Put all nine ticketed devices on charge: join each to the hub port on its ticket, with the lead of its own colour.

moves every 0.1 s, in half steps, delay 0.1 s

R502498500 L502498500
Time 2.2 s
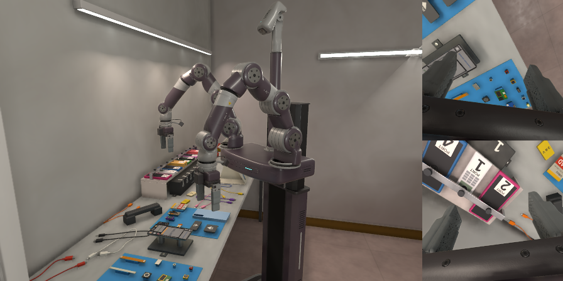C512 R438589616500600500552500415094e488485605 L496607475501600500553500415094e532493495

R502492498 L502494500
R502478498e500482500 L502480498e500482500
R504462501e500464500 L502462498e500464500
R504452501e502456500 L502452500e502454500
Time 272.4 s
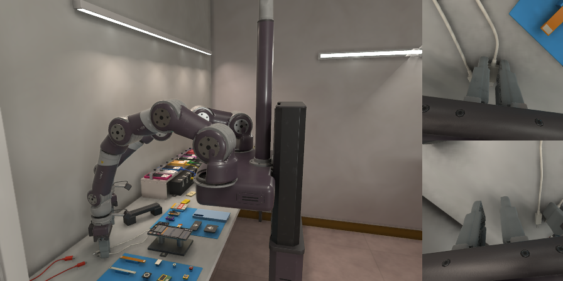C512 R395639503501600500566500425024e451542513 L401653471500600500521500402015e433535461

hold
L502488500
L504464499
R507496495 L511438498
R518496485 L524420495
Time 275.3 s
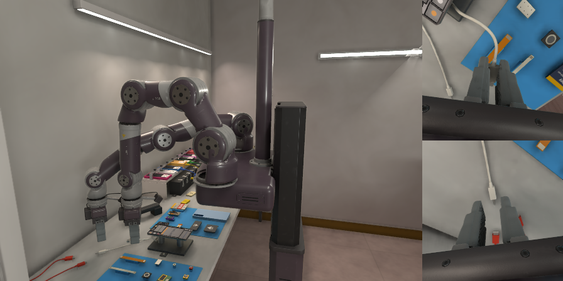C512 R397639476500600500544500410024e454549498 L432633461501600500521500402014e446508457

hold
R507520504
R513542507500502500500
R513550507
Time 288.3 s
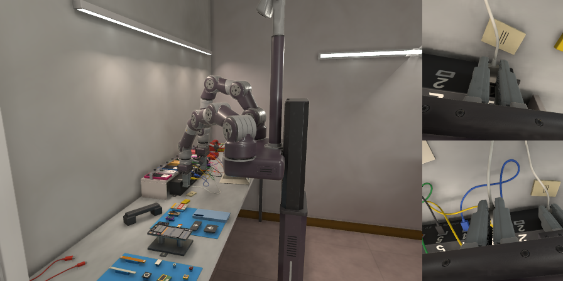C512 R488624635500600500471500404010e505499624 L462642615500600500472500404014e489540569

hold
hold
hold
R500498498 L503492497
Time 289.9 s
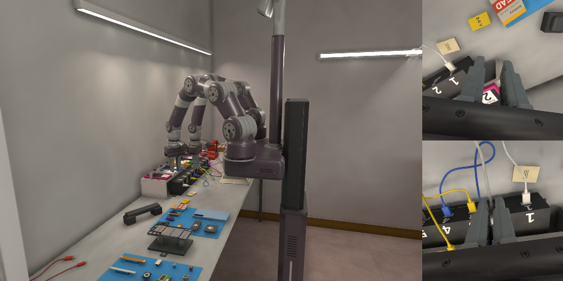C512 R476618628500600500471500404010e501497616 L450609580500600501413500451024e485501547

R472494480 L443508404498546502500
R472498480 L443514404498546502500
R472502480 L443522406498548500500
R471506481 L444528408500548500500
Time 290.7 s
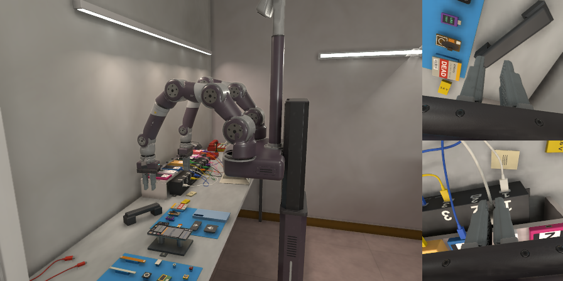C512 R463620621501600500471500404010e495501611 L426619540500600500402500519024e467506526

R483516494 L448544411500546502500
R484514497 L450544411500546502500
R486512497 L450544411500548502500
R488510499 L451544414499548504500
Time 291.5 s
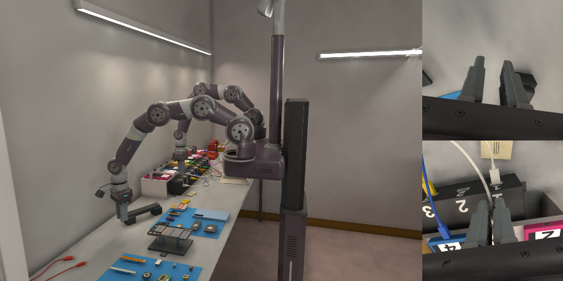C512 R456626620500600500471500404010e490508610 L406637505501600500435500576024e453527505

L492504480500510502500
hold
R502498500
L502498500
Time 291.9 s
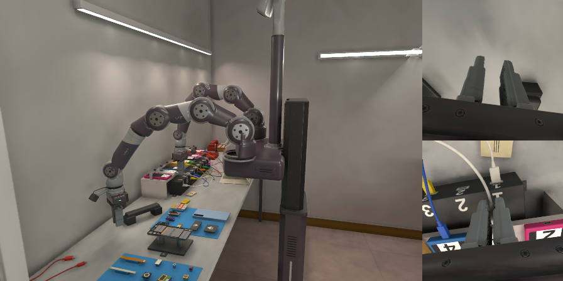C512 R456626620500600500471500404010e490508610 L404638501500600500440500580024e451530501

hold
hold
R504500501
L502498502
hold
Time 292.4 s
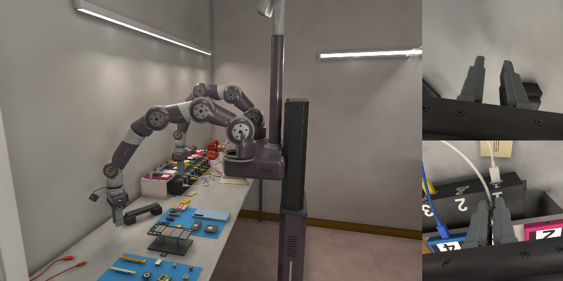C512 R456626620500600500471500404010e490508610 L404638501500600500440500580024e452530501

L502498500
R502498500
hold
R502498502
R501498504
R499498506
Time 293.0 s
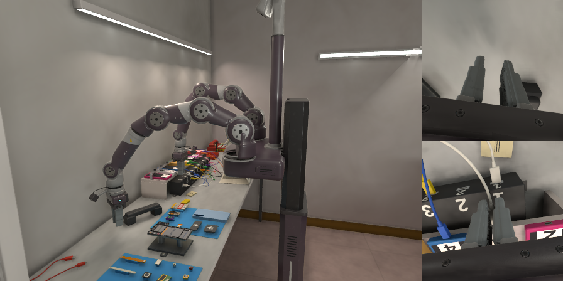C512 R456626620500600500471500404010e490508610 L403638501500600500440500580024e451530501

hold
R493498505
R480498506
R478498507
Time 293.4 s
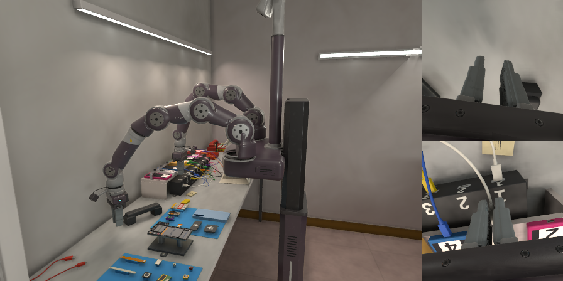C512 R455626621501600500471500404010e489509611 L403638501500600500440500580024e451530501

R487500505
hold
hold
hold
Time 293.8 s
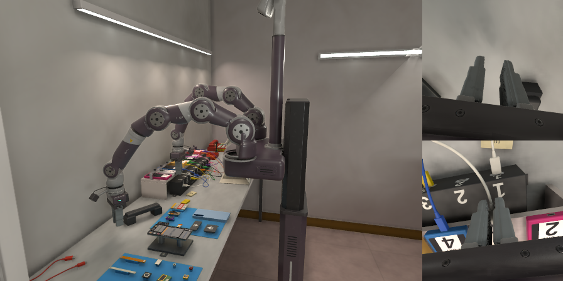C512 R453626622501600500471500404010e488510611 L404638501500600500440500580024e451530501

R491500504
R487498505
R482498506
hold
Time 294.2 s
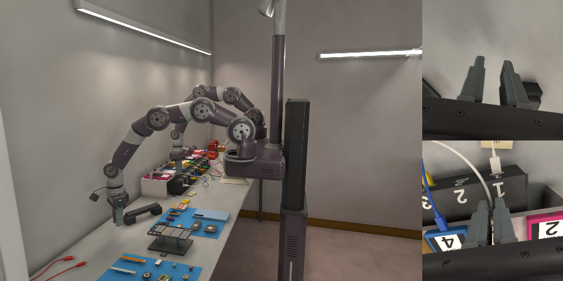C512 R453626622502600500471500404010e488511611 L404638501500600500440500580024e451531502

R489498506
R495498503
R498498502
hold
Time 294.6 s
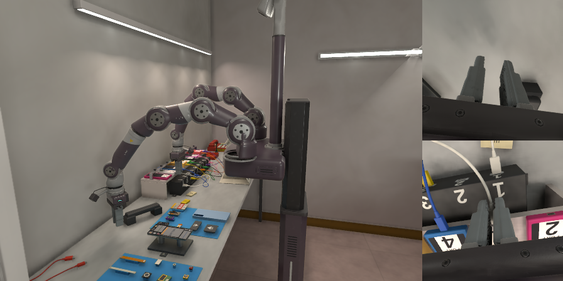C512 R453626622501600500471500404010e488511611 L404638501500600500440500580024e451531502

hold
hold
R502498500500500500500
hold
hold
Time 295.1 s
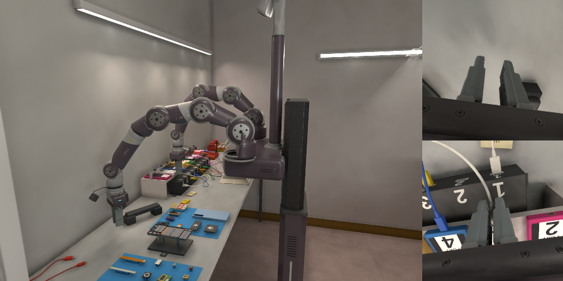C512 R453626622501600500471500404010e488510611 L403638501500600500440500580024e451530501

hold
hold
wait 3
R502498500500500500515
hold
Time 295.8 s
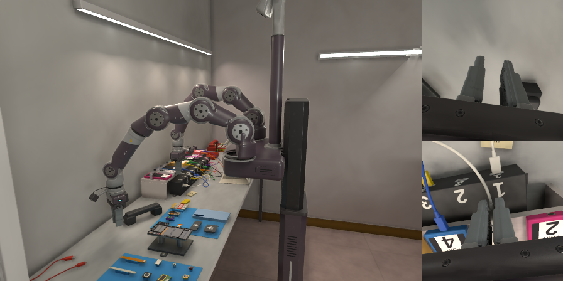C512 R453626622501600500471500404011e488510611 L403638501500600500440500580024e451530501

hold
hold
R504494499500502500500 L505494507
R507478497500510502500 L512480529
R507464495500520502500 L519468553
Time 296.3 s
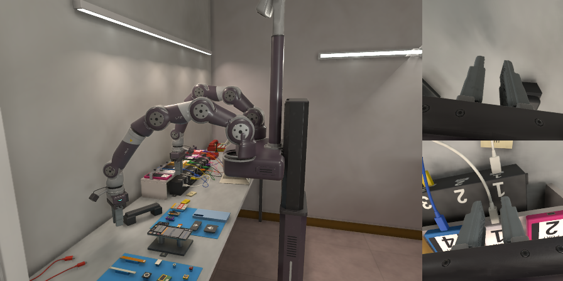C512 R453626622501600500471500404025e489510611 L404638502500600500440500580024e452530502

R509462496500536500500 L525470571
R508468493500548500500 L526480577
R505472489500552500500 L521490564
R501474486500554500500 L515498542
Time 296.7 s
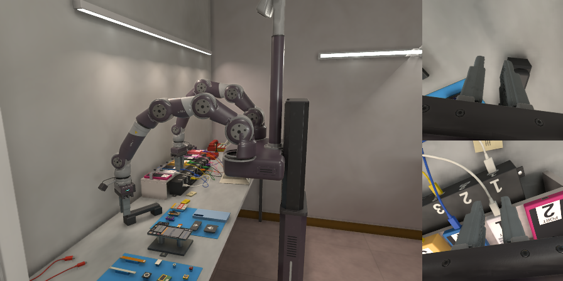C512 R454619621500600500448500415025e492503609 L408632516499600500440500580024e454523510

R496480481500554500500 L508498520
R493486476500554500500
R489492473498554500500 L502498500
R487498475498552502500
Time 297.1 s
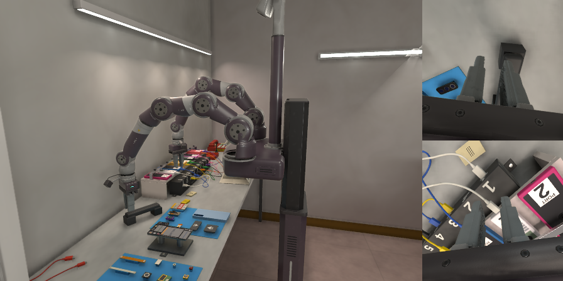C512 R453614617500600500418501443025e493500606 L410632521500600500440500580024e455523514

R487502477500552500500
R487504477500554500500
R485504476500554502500
R487506477500554502500
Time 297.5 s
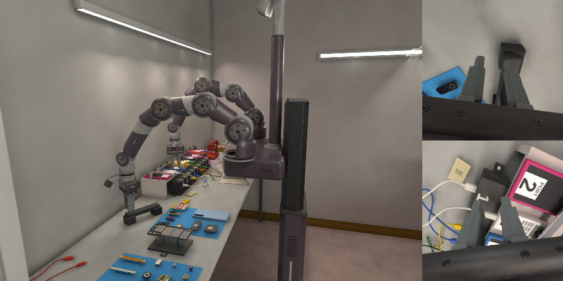C512 R449615612501600500402501480025e491502603 L410632522500600500440500580024e455523514

R487504477500554500500
R487502477500552500500
R489498477500548502500
R490496479500544502500
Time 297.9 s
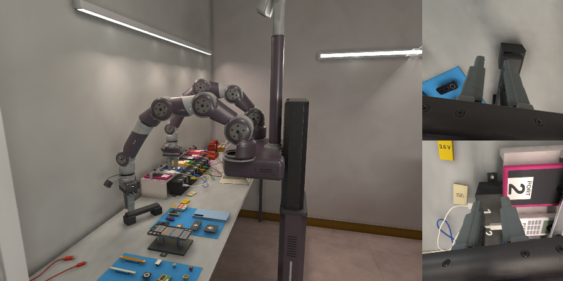C512 R446616607501600500402501520025e489504600 L410632522500600500440500580024e455523514

R493494484500534502500
R498496489498520500500
R501496496498510500500
hold
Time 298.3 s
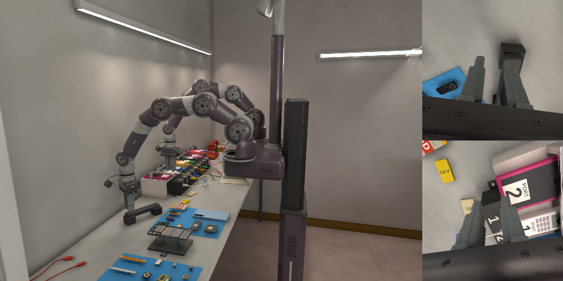C512 R444615603500600500410500544025e488504598 L410632521500600500440500580024e455523514

R502498500
hold
B500501500
B501507500
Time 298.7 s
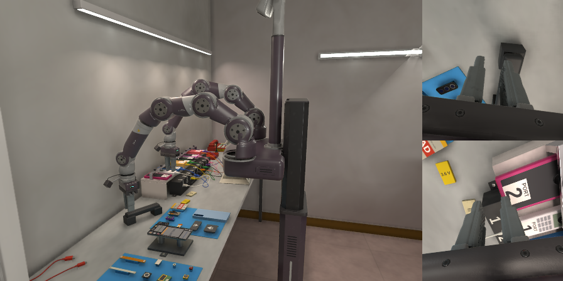C512 R444615603500600499411500546025e488504598 L410632521500600500440500580024e455523514

L502498498 B501519500
B502532500
B503542501
B504551501
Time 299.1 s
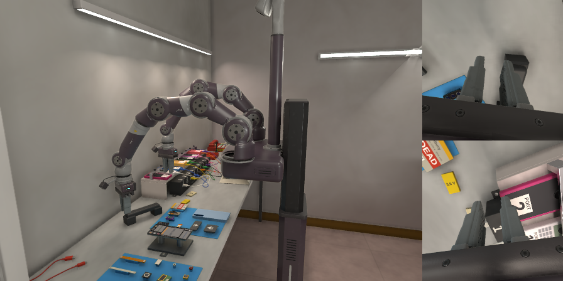C512 R441615594500600499411501546025e486504591 L406632513500600500440500580024e452523507

B504558501
B504562501
B504563501
B504562500
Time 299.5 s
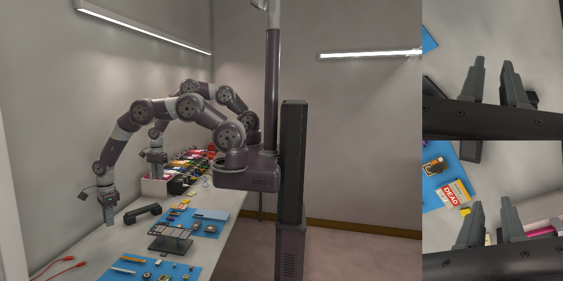C512 R431615569500600499411501545025e477504568 L397632488500600500439500579024e444523484

B504558500
B503551501
B503543501
B502533501
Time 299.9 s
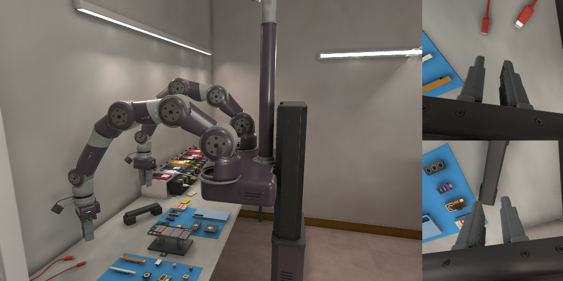C512 R422615545500600500411500545025e468504544 L388633464500600500439500579024e435523460

B501521500
hold
hold
hold
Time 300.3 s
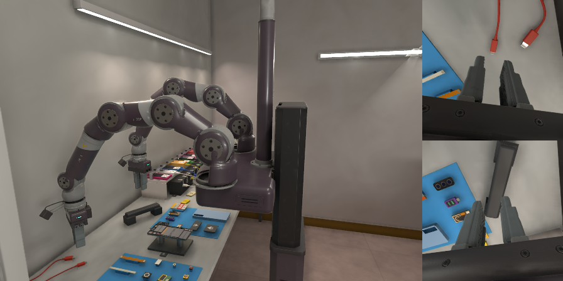C512 R420615538500600500411500545025e464504535 L386632457500600500439500579024e432522450

hold
hold
hold
hold
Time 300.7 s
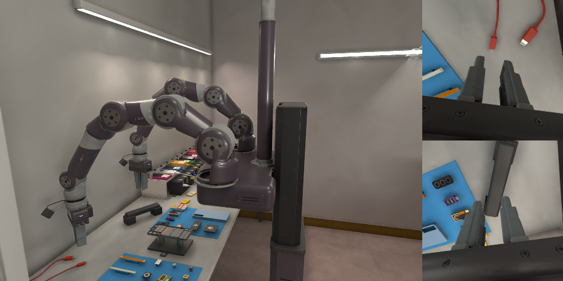C512 R420615539500600499411500545025e465504535 L386632458500600500439500579024e432523451

hold
hold
L497528497
L490560492
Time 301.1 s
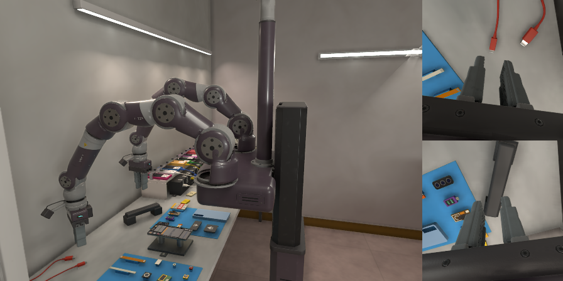C512 R420615539500600499411500545025e464504535 L386633458500600500439500579024e432523450

L490574492500502500500
L493572494
L498556498
L502540498
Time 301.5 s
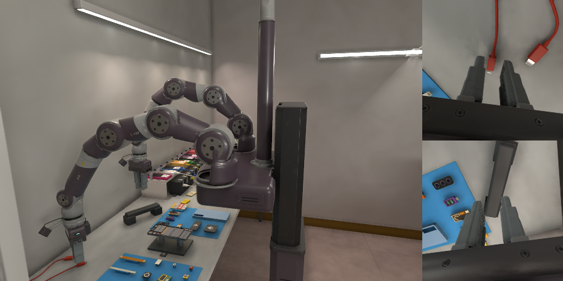C512 R420615539500600499411500545025e465504535 L384648456501600500440500580024e428537450

L502524500
L502512500
L502504500
hold
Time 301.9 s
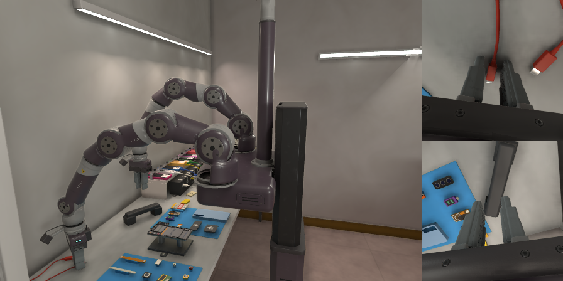C512 R420615539500600499411500545025e465504535 L384653456500600500440500580024e428543450

hold
L502502500500500500476
hold
hold
hold
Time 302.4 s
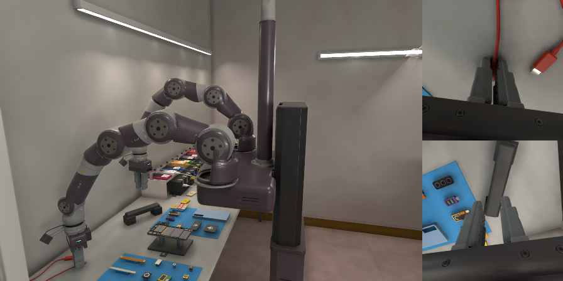C512 R420615539500600499411500545025e464504535 L384653456500600500440500580010e428543450

L510498508500498500500
L526490520500494500500
L542486534500492500500
L554488542500488500500
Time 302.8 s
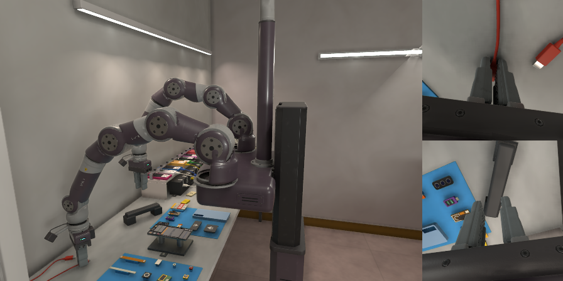C512 R420615539500600499411501545025e464504535 L387652459500600500437500578010e429541451

L561492548500486500500
L559496550502486500500
L557498549502488498500
L556498553500488498500
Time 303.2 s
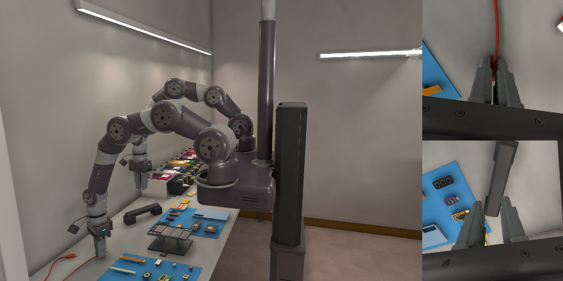C512 R420615539500600499411500545025e465504535 L399651470499600500430499571010e433534459

L553496557500486498500
L551498556500484498500
L549498558500484500500
L549500558500486500500
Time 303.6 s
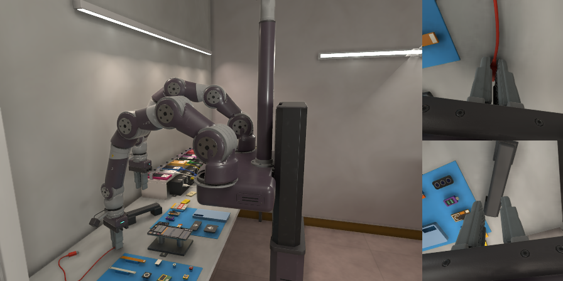C512 R420615539500600499411500545025e464504535 L410651482500600500422500563010e438531468

L540498550502488500500
L531498537502492498500
L520498521500494498500
L508498508
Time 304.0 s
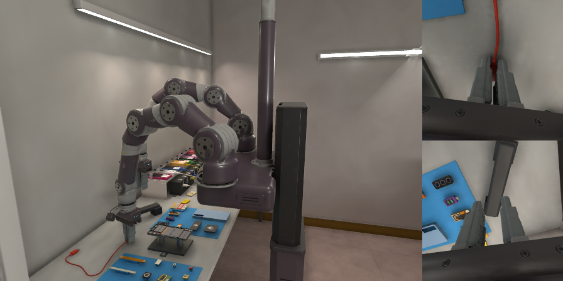C512 R420615539500600499411500545025e464504535 L418651492500600500418500557010e443531476

hold
hold
hold
hold
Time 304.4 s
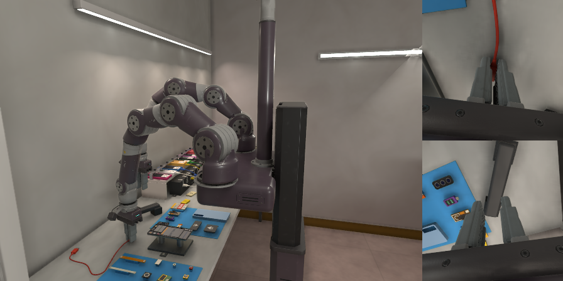C512 R420615539500600499411500545025e464504535 L418651492500600500417500556010e443531477

hold
hold
hold
hold
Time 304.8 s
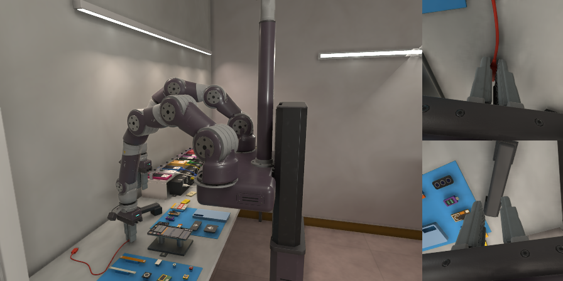C512 R420615539500600499411500545025e464504535 L418651492500600500417500556010e443531477

hold
L502472498
L501442496
L494422489
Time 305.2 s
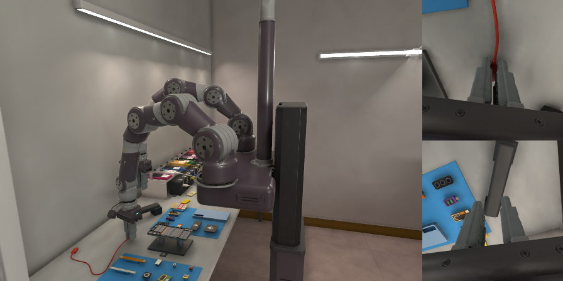C512 R420615539500600499411501545025e464504535 L418647492500600500417500556010e443529477

L488412481500500500500
L483408474
L480410469
L477410466
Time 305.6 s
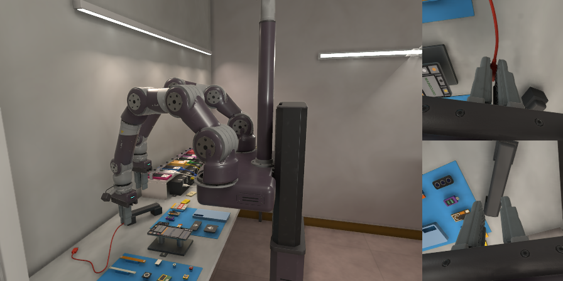C512 R420615539500600499411501545025e464504535 L415628488500600500417499556010e446513472

L477410466
L481410467498498500500
L480410469500496500500
L481408473500494500500
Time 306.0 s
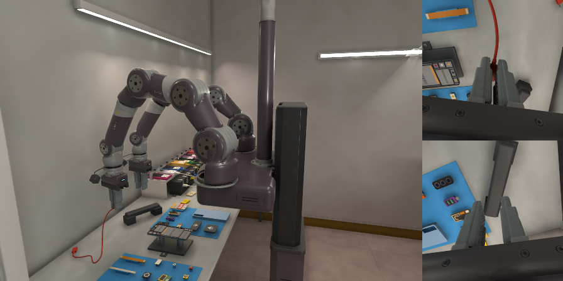C512 R420615539500600499411501545025e464504535 L410609481499600500417499555010e450499464

L485406476500492500500
L486404481501490504500
L485404482502488509500
L485402484505486513500
